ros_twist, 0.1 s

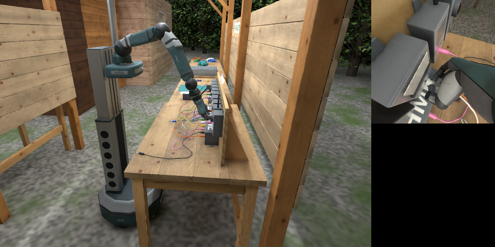R 660 -225 1006, 50 43 -75, 2 -87 -49, 2, tips 18 34 106, 19 57 107, 6 45 63. Base. Camera 622 -1512 1509, -8 92 -39, 100 9 1

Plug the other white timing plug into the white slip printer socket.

twist: {linear: {x: 0.000, y: 0.000, z: 0.000}, angular: {x: 0.02, y: 0.01, z: -0.03}}
gripper: {position: 0.000}
thumb: {thumb_x: 0.000, thumb_y: 0.000, thumb_z: 0.000}
index: {index_x: 0.006, index_y: -0.009, index_z: -0.005}
middle: {middle_x: 0.000, middle_y: 0.000, middle_z: 0.000}
cmd_vel: {linear: {x: 0.000, y: 0.000}, angular: {z: 0.00}}
